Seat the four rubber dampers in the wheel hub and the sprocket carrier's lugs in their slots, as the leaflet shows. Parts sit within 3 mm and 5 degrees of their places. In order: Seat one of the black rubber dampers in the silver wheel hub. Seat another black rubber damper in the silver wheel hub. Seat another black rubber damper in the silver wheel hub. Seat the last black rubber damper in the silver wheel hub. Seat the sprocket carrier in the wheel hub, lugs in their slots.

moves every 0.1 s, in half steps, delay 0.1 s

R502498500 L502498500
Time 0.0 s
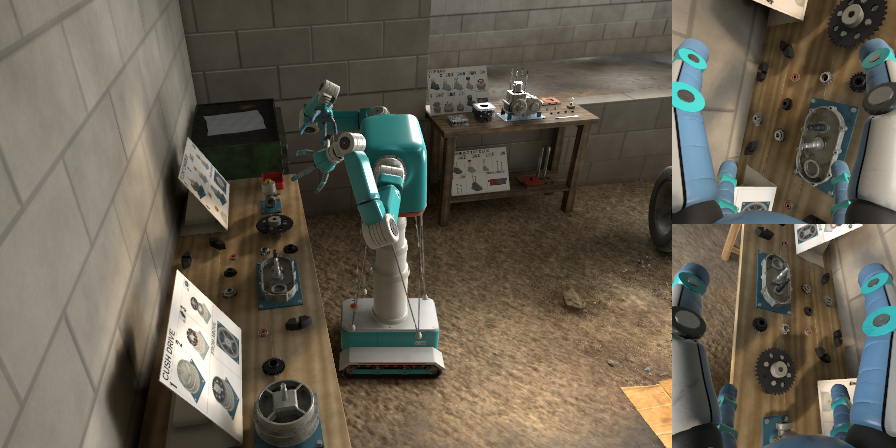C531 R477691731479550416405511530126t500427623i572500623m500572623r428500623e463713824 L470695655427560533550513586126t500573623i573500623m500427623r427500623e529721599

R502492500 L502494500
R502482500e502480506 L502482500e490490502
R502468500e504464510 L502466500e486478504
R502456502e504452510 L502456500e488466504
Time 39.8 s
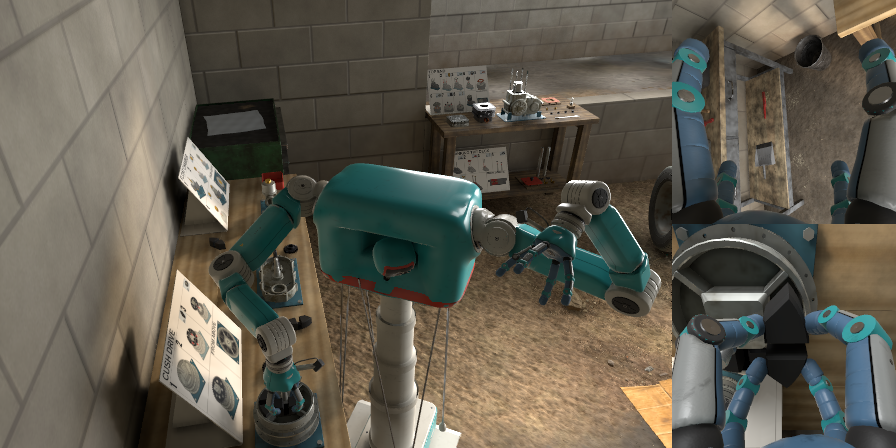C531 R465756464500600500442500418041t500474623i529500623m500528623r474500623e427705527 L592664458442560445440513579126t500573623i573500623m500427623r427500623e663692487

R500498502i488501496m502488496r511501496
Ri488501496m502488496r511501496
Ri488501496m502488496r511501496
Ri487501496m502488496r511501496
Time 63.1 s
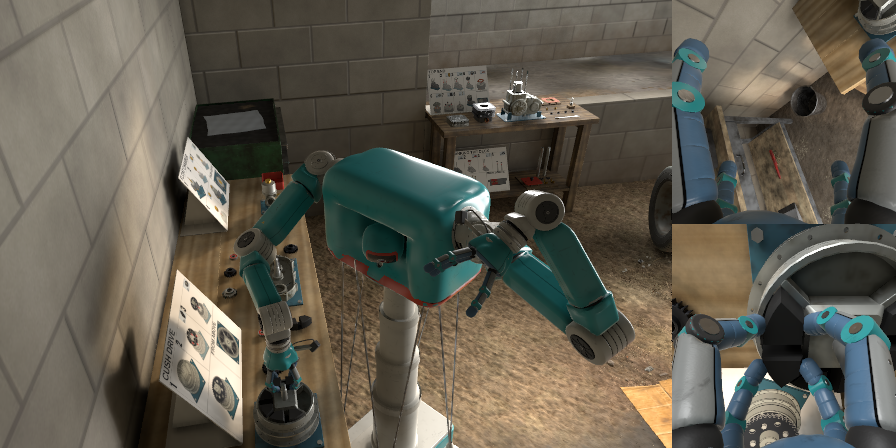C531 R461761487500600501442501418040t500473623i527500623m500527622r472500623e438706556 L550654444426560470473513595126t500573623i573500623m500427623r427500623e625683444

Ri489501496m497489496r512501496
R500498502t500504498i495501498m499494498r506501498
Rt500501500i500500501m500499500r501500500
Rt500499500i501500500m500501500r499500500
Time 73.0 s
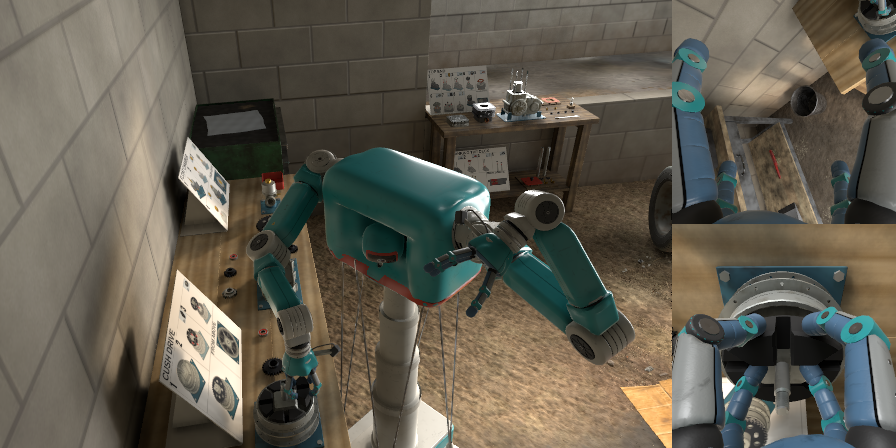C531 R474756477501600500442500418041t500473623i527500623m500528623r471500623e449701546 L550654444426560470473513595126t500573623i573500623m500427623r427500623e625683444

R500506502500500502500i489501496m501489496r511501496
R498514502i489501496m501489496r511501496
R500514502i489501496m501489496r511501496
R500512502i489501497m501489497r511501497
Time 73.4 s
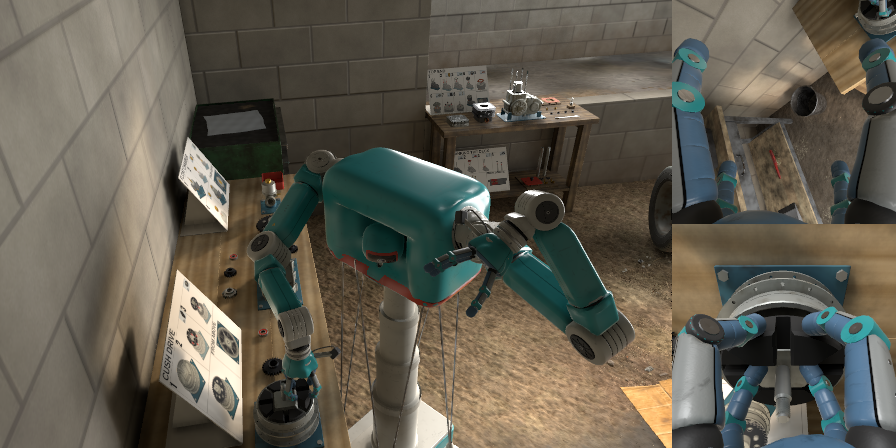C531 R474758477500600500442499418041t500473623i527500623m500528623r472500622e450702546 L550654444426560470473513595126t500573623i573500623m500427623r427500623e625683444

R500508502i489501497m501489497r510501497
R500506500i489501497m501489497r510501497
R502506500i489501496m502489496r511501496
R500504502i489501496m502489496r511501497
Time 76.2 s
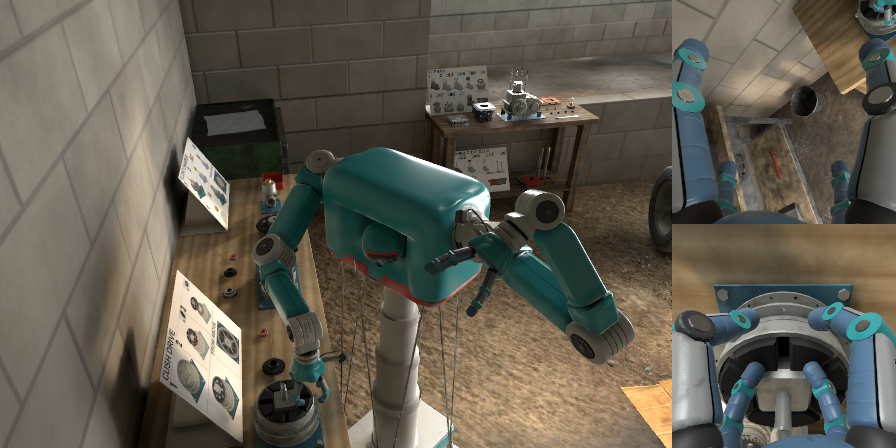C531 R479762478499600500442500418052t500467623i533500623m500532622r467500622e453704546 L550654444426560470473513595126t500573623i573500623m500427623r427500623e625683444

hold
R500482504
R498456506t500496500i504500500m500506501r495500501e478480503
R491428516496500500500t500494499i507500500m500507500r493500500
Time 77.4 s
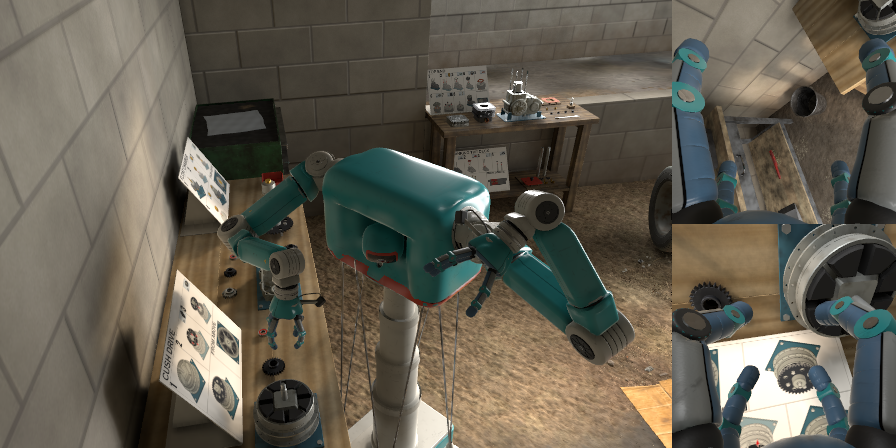C531 R459742509490596476441474423065t500461623i539500623m500540623r461500623e421705579 L550654444426560470473513595126t500573623i573500623m500427623r427500623e625683444

R441508592492504508500e460494611
R439508590494504508500
R439508588498502508500
R437508586500502508500
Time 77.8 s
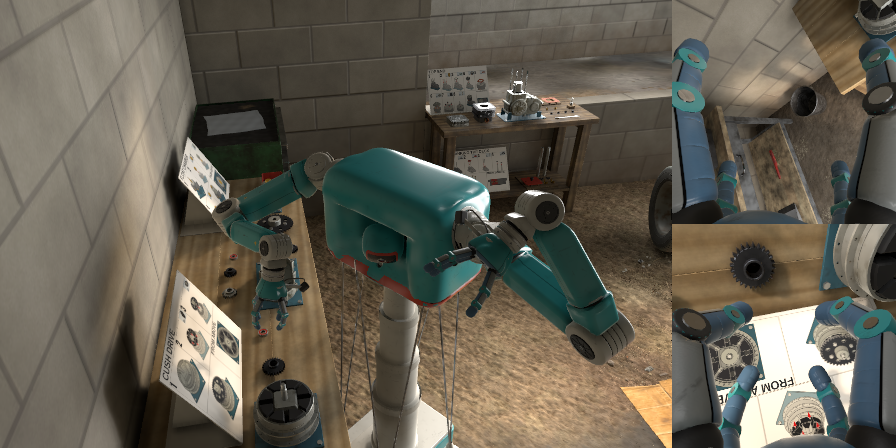C531 R445744529484594471441467426065t500461623i539500623m500540623r461500623e414703605 L550654444426560470473513595126t500573623i573500623m500427623r427500623e625683443

R435508584502504508500
R435508584504504508500
R435508584506504508500
R435506584508504508500
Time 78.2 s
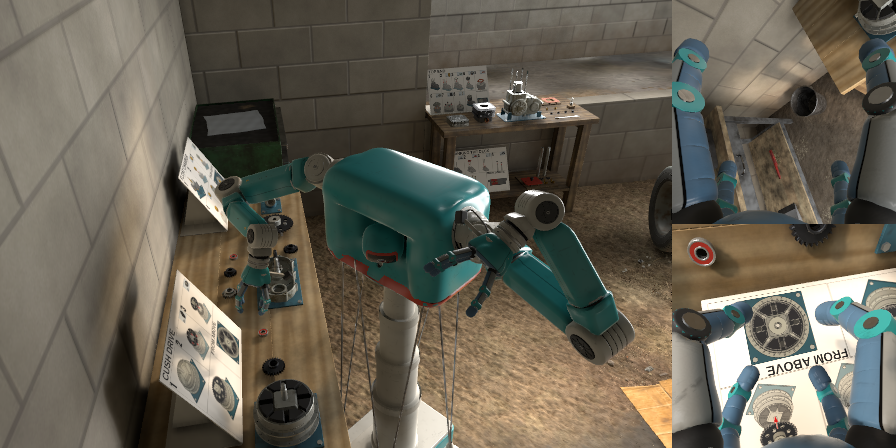C531 R432746545478594473441466427065t500461623i539500623m500540623r461500623e413698623 L550654444426560470473513595126t500573623i573500623m500427623r427500623e625683443

R433506584508504510500e513440586
R435506584508504510500e518438575
R437506586508504508500e524438571
R441506588510506506500e526438565
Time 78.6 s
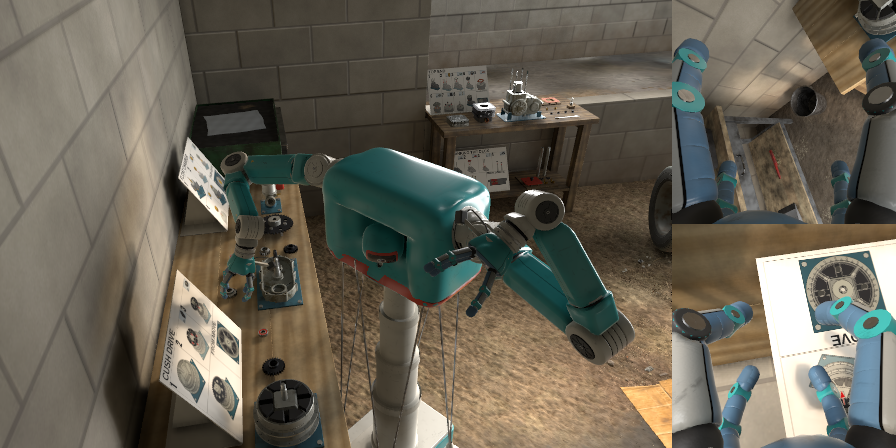C531 R415749566471594481441467427065t500461623i539500623m500540623r461500623e417682646 L550654444426560470473513595126t500573623i573500623m500427623r427500623e625683444

R443506592510506506500e528432555
R449506594510504506500
R455506596510504506500
R461506599510506506500
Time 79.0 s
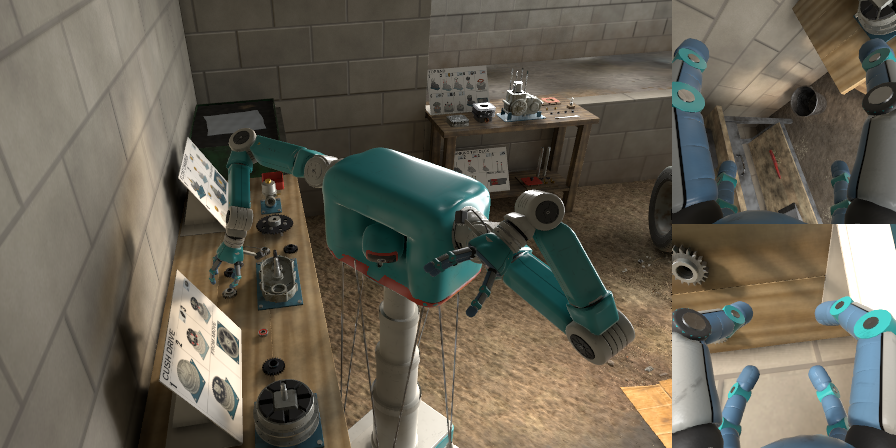C531 R405751584467594488440469426065t500461623i539500623m500540623r461500623e422670655 L550654444426560470473513595126t500573623i573500623m500427623r427500623e625683444

R465504601510506504500
R473504605512506502500
R481504605512504502500
R487502606512504502500
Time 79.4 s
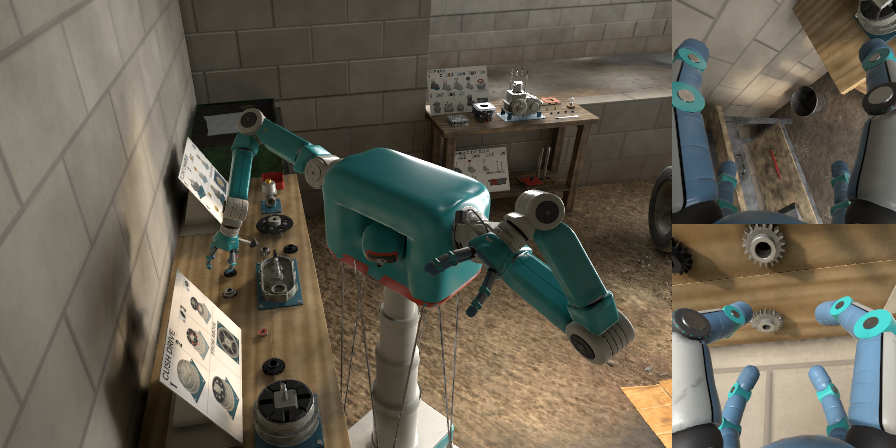C531 R397753610464593498437475426065t500461623i539500623m500540623r461500623e431652662 L550654444426560470473513595126t500573623i573500623m500427623r427500623e625683444

R494502608510506500500
R502502608510506500500
R508502608512506500500
R513504606510506496500
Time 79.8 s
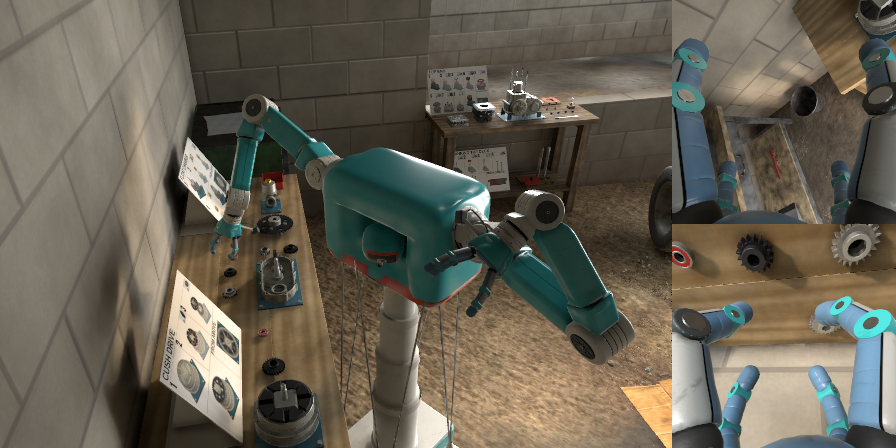C531 R397754634465593508434481427065t500461623i539500623m500540623r461500623e436641662 L550654444426560470473513595126t500573623i573500623m500427623r427500623e625683444

R517504605508504496500
R519504605506504496500
R523506605504504494500
R527506605504504492500
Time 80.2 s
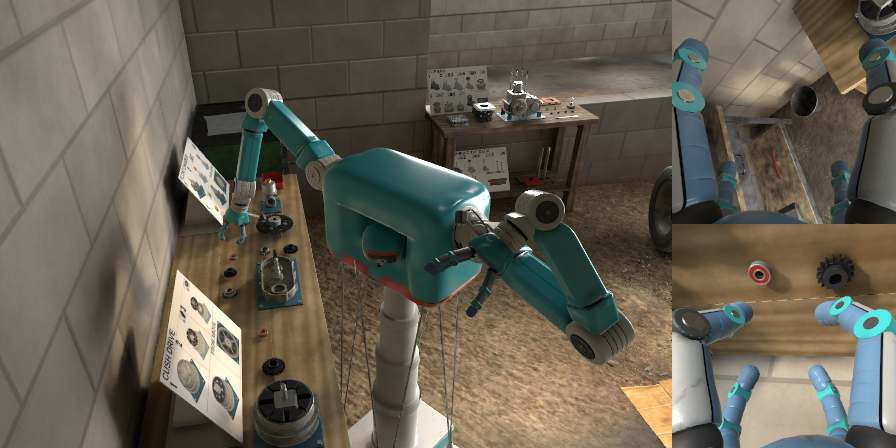C531 R401755657469594513431487429065t500461623i539500623m500540623r461500623e440636661 L550654444426560470473513595126t500573623i573500623m500427623r427500623e625683444

R531506603502504490500
R535508601498504488500
R539510601496504486500
R545512599493504484500
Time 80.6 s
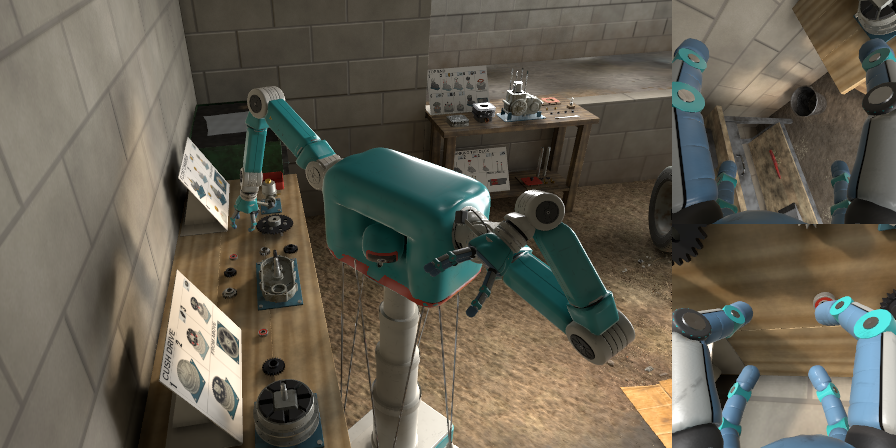C531 R408757677476596513428492431065t500461623i539500623m500540623r461500623e441635662 L550654444426560470473513595126t500573623i573500623m500427623r427500623e625683444

R551512596491504484500
R553512592489504484500
R553512590489502482500
R549512584491502482500
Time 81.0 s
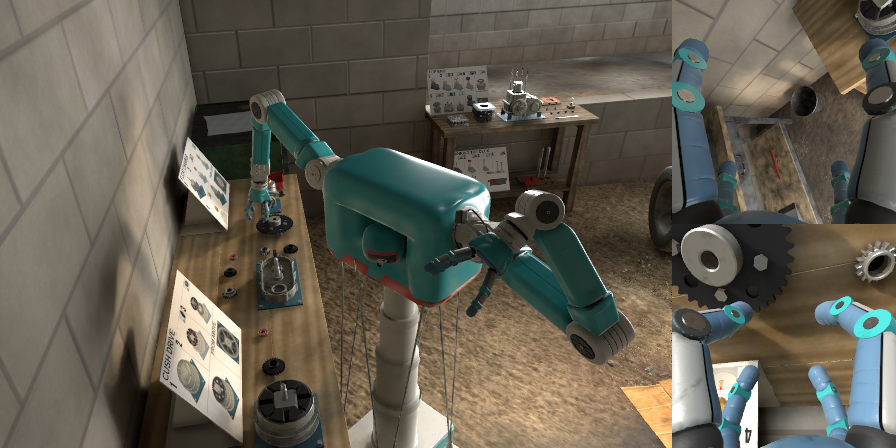C531 R419760698489599507426496433065t500461623i539500623m500540623r461500623e441640665 L551654444426560470473513595126t500573623i573500623m500427623r427500623e625683444

R540510569492502486500
R523504539
R508500514
hold
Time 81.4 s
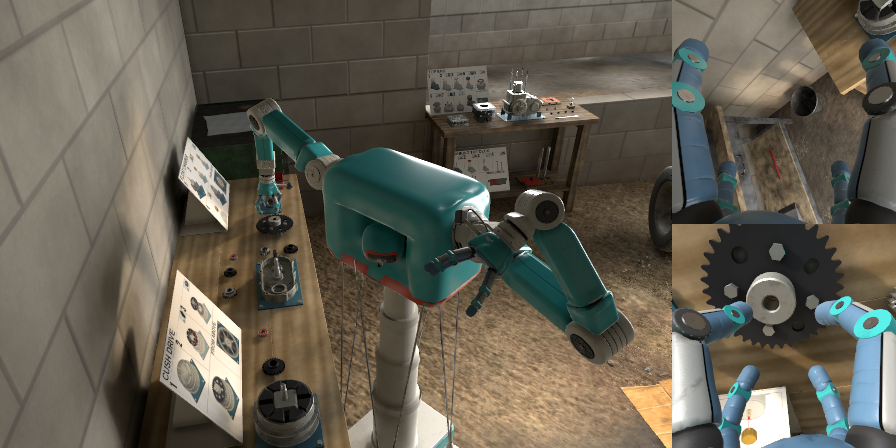C531 R426762710497600502425499434065t500461623i539500623m500540623r461500623e438649667 L550654444426560470473513595126t500573623i573500623m500427623r427500623e625683444

R500498498500500498500
hold
hold
R500498500
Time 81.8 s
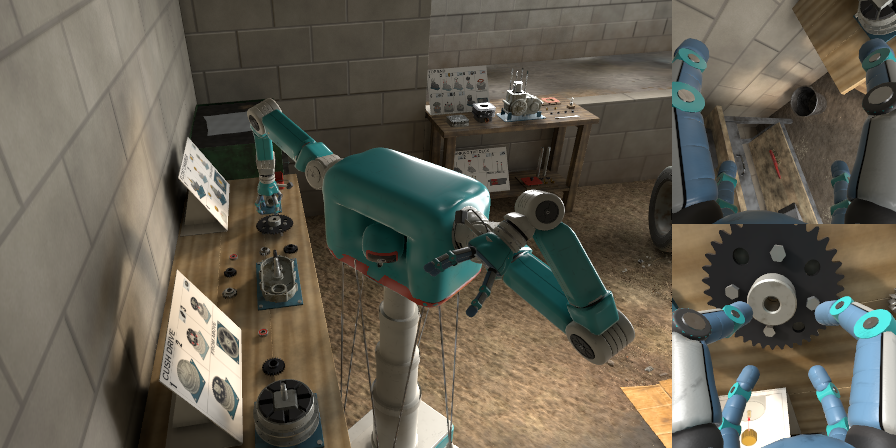C531 R426762710498600502425500434065t500461623i539500623m500540623r461500623e438649667 L550654444426560470473513595126t500573623i573500623m500427623r427500623e625683444

hold
R500500500
hold
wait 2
R509500516498502498500
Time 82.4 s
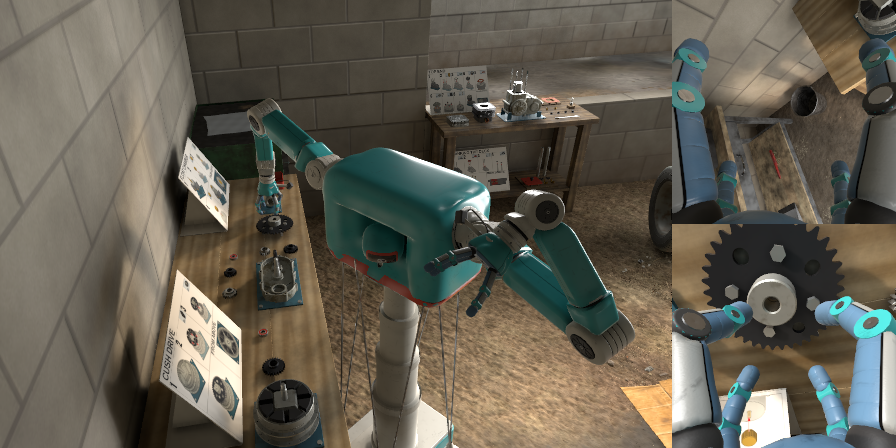C531 R426763710498600502425500434065t500461623i539500623m500540623r461500623e438649667 L550654444426560470473513595126t500573623i573500623m500427623r427500623e625683444

R517500527496502496500
R513500522
hold
hold
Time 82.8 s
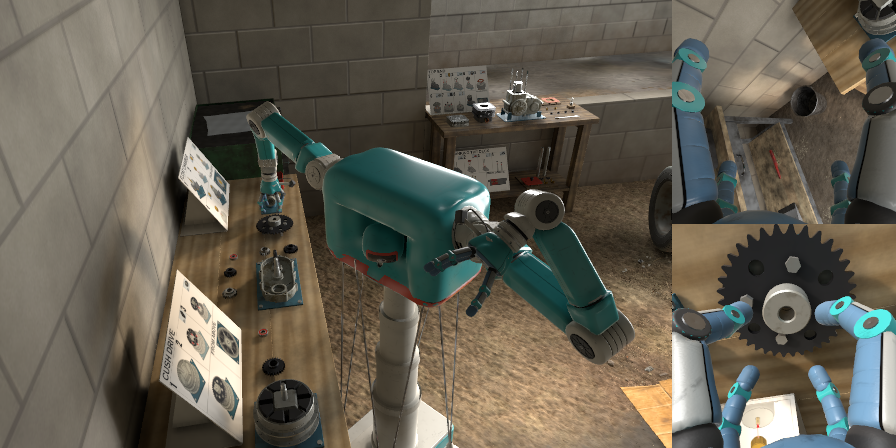C531 R429763714500600500425500434065t500461623i539500623m500540623r461500623e437653668 L550654444426560470473513595126t500573623i573500623m500427623r427500623e625683444

hold
R502526498
R504554494
R504560496
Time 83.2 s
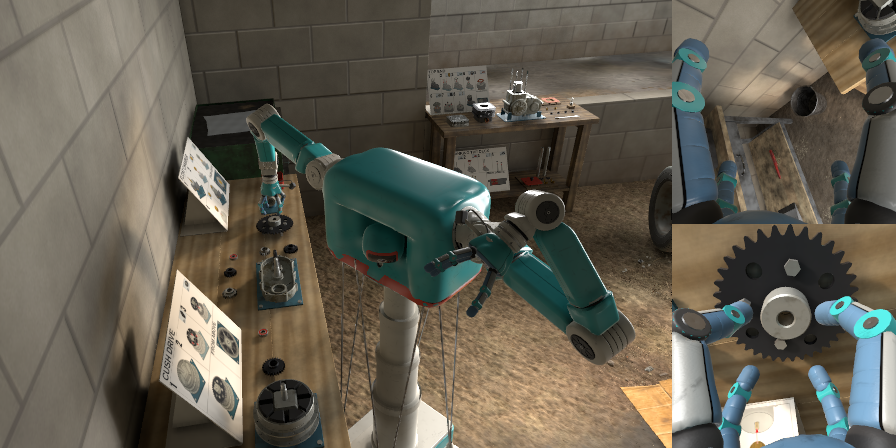C531 R429769713500600500424500434065t500461623i539500623m500540623r461500623e436658668 L551654444426560470473513595126t500573623i573500623m500427623r427500623e625683444

R502552498t500501500m500499500r501500500
R502538500t500505499i493500499m500493499r507500499
R500524500t500502500i498500500m500498500r502500500
R500510500t500506499i492500499m500492498r508500498
